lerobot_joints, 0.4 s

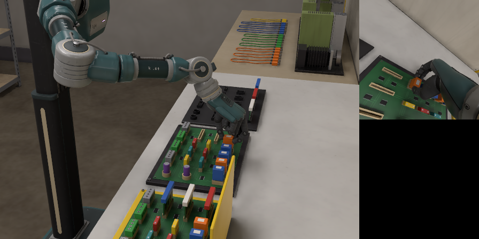R joints 69 57 -81 93 53 -54 48, 618 -258 67, -3 3 -100, 100 -4 -4, 22, tips 16 25 124, 25 62 126, 7 63 125, -10 43 56, -22 42 51. Torso joints 770. Base. Camera 791 -1431 697, -24 87 -44, 96 26 0
{"j1.pos": 68.6, "j2.pos": 57.0, "j3.pos": -81.3, "j4.pos": 92.5, "j5.pos": 53.5, "j6.pos": -54.1, "j7.pos": 48.2, "grip.pos": 23, "thumb_x.pos": 15.7, "thumb_y.pos": 25.4, "thumb_z.pos": 124.5, "index_x.pos": 24.9, "index_y.pos": 62.3, "index_z.pos": 125.9, "middle_x.pos": 6.5, "middle_y.pos": 63.2, "middle_z.pos": 125.0, "ring_x.pos": -10.2, "ring_y.pos": 42.8, "ring_z.pos": 56.1, "little_x.pos": -21.8, "little_y.pos": 41.6, "little_z.pos": 51.1, "t1.pos": 770.0, "forward.pos": 0.0, "left.pos": 0.0, "turn_left.pos": 0.0}

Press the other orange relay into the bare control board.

{"j1.pos": 66.7, "j2.pos": 56.0, "j3.pos": -81.6, "j4.pos": 90.5, "j5.pos": 52.5, "j6.pos": -52.0, "j7.pos": 48.2, "grip.pos": 8, "thumb_x.pos": 19.6, "thumb_y.pos": 51.5, "thumb_z.pos": 116.4, "index_x.pos": 22.0, "index_y.pos": 48.3, "index_z.pos": 121.0, "middle_x.pos": 5.7, "middle_y.pos": 51.8, "middle_z.pos": 120.1, "ring_x.pos": -10.5, "ring_y.pos": 42.4, "ring_z.pos": 55.9, "little_x.pos": -21.4, "little_y.pos": 41.6, "little_z.pos": 51.0, "t1.pos": 769.7, "forward.pos": 0.0, "left.pos": 0.0, "turn_left.pos": 0.0}
